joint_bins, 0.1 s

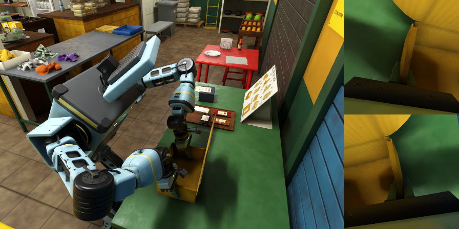R joints 140 35 -118 123 68 -68 90, 496 -148 32, 38 -2 -92, 5 -100 4, 11. L joints 145 22 -124 120 73 -63 103, 487 98 25, 36 3 -93, 4 -100 -2, 9. Torso joints 316. Base. Camera 643 -661 810, -26 78 -57, 94 33 1

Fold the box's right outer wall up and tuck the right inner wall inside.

127 128 128 128 127 128 128 20 128 128 128 128 128 128 128 3 128 128 128 128
